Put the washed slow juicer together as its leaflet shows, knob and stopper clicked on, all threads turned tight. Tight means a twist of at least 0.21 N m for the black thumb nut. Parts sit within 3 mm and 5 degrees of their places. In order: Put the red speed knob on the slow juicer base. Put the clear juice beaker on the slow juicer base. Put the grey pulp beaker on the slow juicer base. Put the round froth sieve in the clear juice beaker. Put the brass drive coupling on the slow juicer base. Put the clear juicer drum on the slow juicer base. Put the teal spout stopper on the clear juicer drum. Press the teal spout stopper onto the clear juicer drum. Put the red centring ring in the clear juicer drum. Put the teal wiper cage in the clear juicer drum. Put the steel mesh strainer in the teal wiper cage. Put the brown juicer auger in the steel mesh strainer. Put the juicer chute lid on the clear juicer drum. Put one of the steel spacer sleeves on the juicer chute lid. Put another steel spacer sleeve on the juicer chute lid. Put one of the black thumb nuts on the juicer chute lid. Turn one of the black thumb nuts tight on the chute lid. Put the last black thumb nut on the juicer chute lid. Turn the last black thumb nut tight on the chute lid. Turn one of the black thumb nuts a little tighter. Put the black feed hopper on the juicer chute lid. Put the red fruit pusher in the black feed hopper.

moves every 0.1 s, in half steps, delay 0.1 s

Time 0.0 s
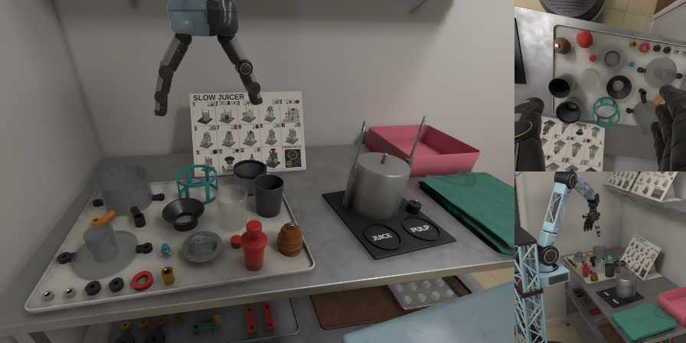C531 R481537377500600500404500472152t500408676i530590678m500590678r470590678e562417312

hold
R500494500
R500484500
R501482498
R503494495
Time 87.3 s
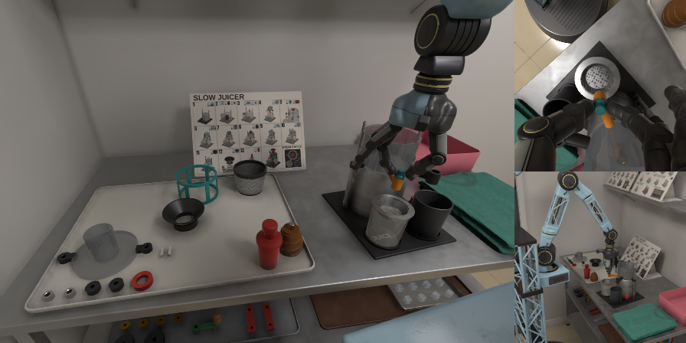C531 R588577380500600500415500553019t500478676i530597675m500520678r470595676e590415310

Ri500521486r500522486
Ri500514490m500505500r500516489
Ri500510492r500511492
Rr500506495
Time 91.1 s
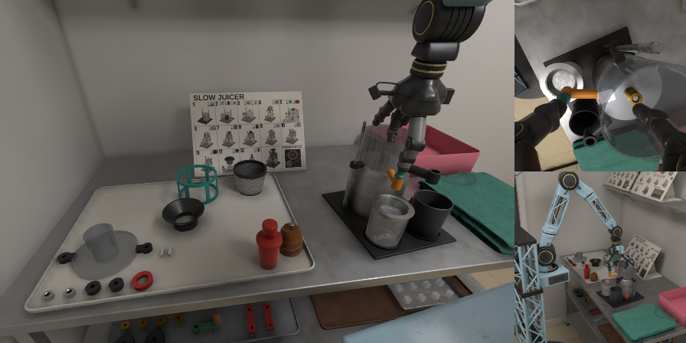C531 R590572395502600509517491598094t500440676i530626656m500557678r470625656e587415312

R501532502
R501538502
R501544504t500500501i500497503r500497503
R501544504i500496504
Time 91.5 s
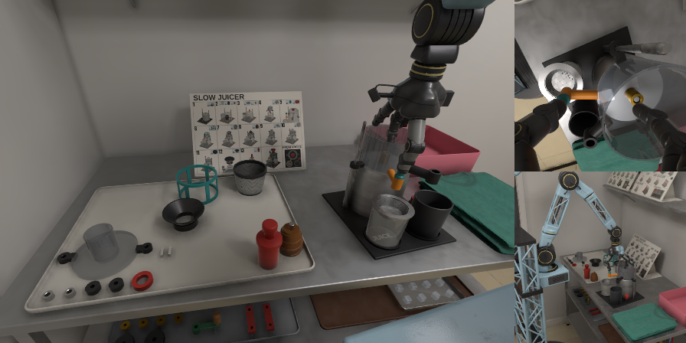C531 R590572394502599510517490598093t500440675i530627654m500557678r470625656e587416313

Rt500499502i500495505r500499501
Ri500494506r500497502
Rt500499503i500495505r500497502
Rt500498503i500496504r500496502
R502536506r500498501
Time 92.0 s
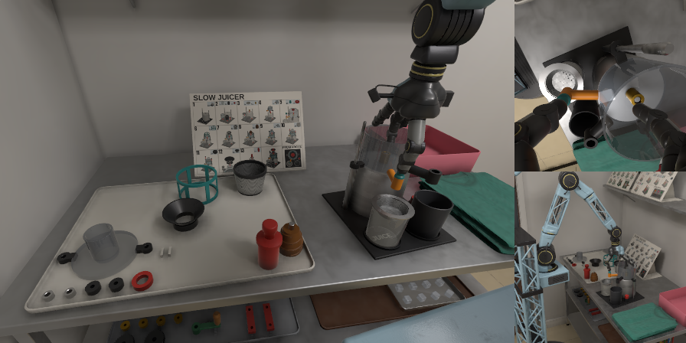C531 R590572394502600510517490598093t500441675i530628654m500557678r470626656e587416313

R501522504t500498503r500498500
R501504504i500496504r500495502
R501482504
R501468502i500497503r500499498
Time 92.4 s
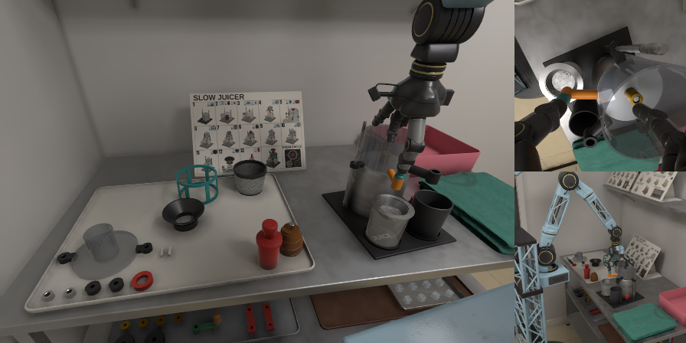C531 R590571394502600509517491598094t500440677i530626656m500557678r470624657e587416312

R500464500t500500499i500496503r500501498
R501476498i500500499r500503499
R500490500t500501498i500502498r500503499
R501498502
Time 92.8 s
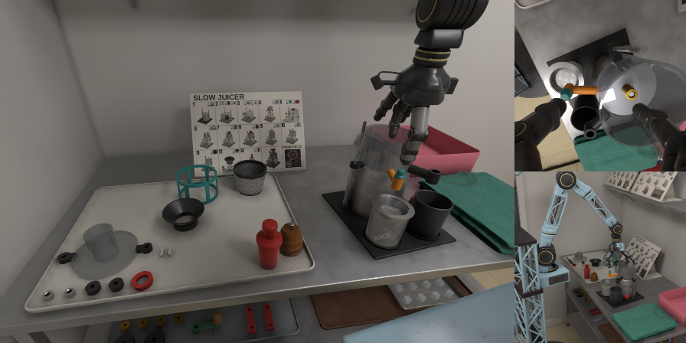C531 R590566395501600508517492598094t500440677i530621660m500557678r470620659e587414308

Rr500501500
Rr500502499
R500498500r500503498
R500484500
R498466499
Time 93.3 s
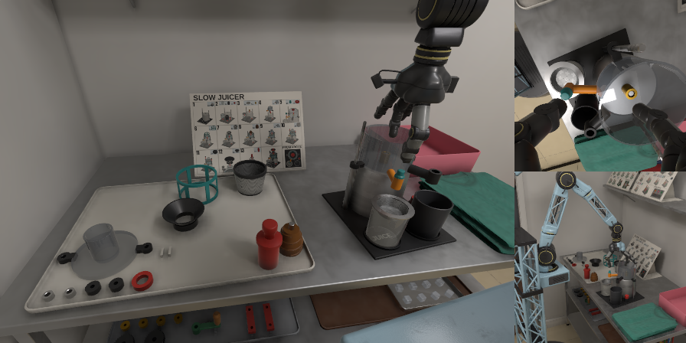C531 R590565395501600508517492598094t500440676i530624657m500557678r470624657e587414308

R488442495
R472428489t500501500m500498500
R443436481500502500500t500505500m500495500
R417458469498504501500t500508500m500491500
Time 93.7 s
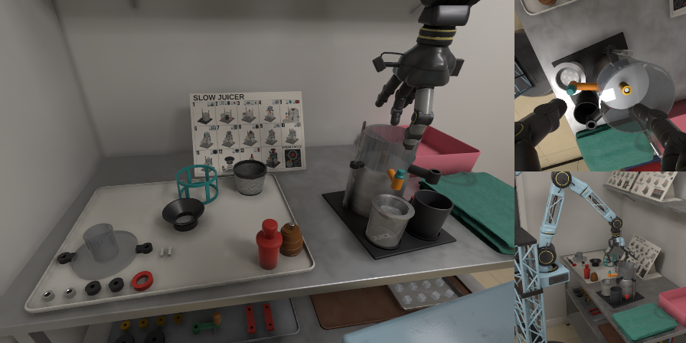C531 R588555394501600508517492598093t500440676i530624657m500557678r470625656e586412299

R401486463498506501500t500511500m500489500
R396504460498508501500t500510500m500489500
R394520461498510501500t500511500m500489500
R394528463498514501500t500511500m500489500
